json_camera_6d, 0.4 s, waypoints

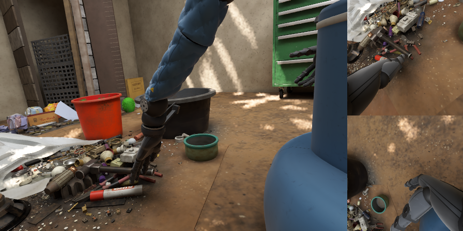R 458 -174 743, -86 48 16, 49 74 46, 96, tips 17 -13 122, 29 106 123, 6 107 125, -18 107 121. L -28 173 596, 48 88 4, 75 -38 -54, 27, tips 58 -103 74, 33 -140 100, 6 -153 101, -22 -144 97. Camera 398, -10 -97 -24
{"right": {"position": [0.458, -0.174, 0.743], "rotation": [-0.098, -0.472, 0.876, 0.492, 0.742, 0.455], "gripper": 0.096, "thumb": [0.017, -0.013, 0.122], "index": [0.029, 0.106, 0.123], "middle": [0.006, 0.107, 0.125], "ring": [-0.018, 0.107, 0.121]}, "left": {"position": [-0.028, 0.173, 0.596], "rotation": [0.458, -0.293, 0.839, 0.748, -0.384, -0.542], "gripper": 0.027, "thumb": [0.058, -0.103, 0.074], "index": [0.033, -0.140, 0.100], "middle": [0.006, -0.153, 0.101], "ring": [-0.022, -0.144, 0.097]}}

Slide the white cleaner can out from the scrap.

{"right": {"position": [0.458, -0.174, 0.743], "rotation": [-0.098, -0.473, 0.876, 0.492, 0.742, 0.455], "gripper": 0.096, "thumb": [0.017, -0.013, 0.122], "index": [0.029, 0.106, 0.124], "middle": [0.006, 0.107, 0.125], "ring": [-0.018, 0.107, 0.121]}, "left": {"position": [-0.027, 0.182, 0.639], "rotation": [0.146, -0.458, 0.877, 0.831, -0.424, -0.359], "gripper": 0.027, "thumb": [0.058, -0.103, 0.074], "index": [0.034, -0.142, 0.097], "middle": [0.006, -0.152, 0.102], "ring": [-0.022, -0.144, 0.097]}}
